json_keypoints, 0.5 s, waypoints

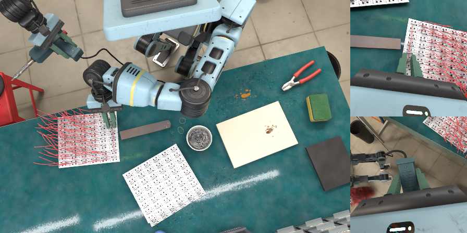R 486 -186 106, 0 58 -82, 100 1 0, 37. L 630 62 27, 50 36 -79, 58 -82 -1, 11. Camera 688 361 1050, -19 -11 -98, -50 86 0
{"right": {"points": [486.8, -255.2, 203.6, 457.8, -186.2, 105.6, 514.8, -185.6, 105.8]}, "left": {"points": [569.7, 18.3, 121.4, 639.0, 48.8, 26.9, 621.0, 74.3, 27.2]}}

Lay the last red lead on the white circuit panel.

{"right": {"points": [486.8, -255.3, 204.7, 462.7, -186.1, 106.7, 510.1, -185.5, 106.9]}, "left": {"points": [568.8, 20.4, 151.6, 638.7, 50.0, 57.2, 619.5, 77.3, 57.4]}}
